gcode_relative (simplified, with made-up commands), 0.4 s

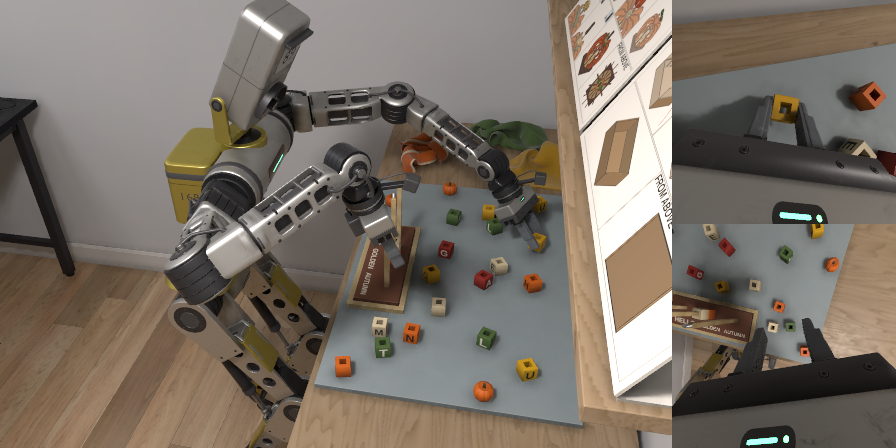R 410 -276 275, 34 16 -93, 42 -91 0, 47. L 700 104 48, 58 -28 -77, -43 -90 0, 29. Base. Camera 538 -1213 1027, -19 78 -59, 98 21 -4

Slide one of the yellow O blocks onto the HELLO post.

T1 G91 G1 X0.1 Y0.0 Z-0.5
T2 G91 G1 X-63.7 Y-4.8 Z50.9 A0.1 B-0.2 C-12.6 S19.4
